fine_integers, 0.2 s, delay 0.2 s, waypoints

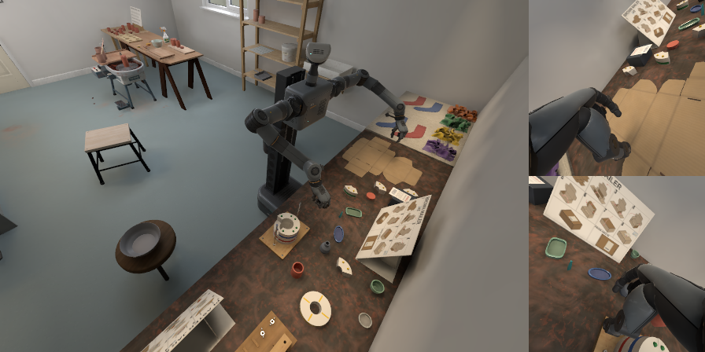R 498 -384 917, -10 0 -99, 99 -3 -10, 32, tips 16 14 123, 26 79 125, 6 44 74, -13 40 66. L 518 539 907, 3 -4 -100, -90 44 -5, 31, tips 16 -14 123, 26 -78 125, 6 -44 75, -13 -40 66. Base. Camera 788 -1113 1859, -48 50 -72, 69 72 4
49804,-38408,91710,-22017,-21398,1185,3158,1639,1361,12312,2648,7918,12483,560,4420,7447,-1311,4024,6642,51773,53933,90709,-16532,26602,-767,3094,1649,-1365,12315,2640,-7823,12466,560,-4396,7472,-1308,-3985,6624,0,0,0

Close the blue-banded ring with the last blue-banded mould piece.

49589,-29925,89710,-14968,-26872,2312,3190,1711,1389,12307,2631,7938,12485,560,4417,7402,-1329,3995,6620,51740,54027,90674,-16548,26636,-801,3084,1648,-1343,12316,2628,-7853,12469,560,-4371,7429,-1321,-3995,6610,3,-1,-3
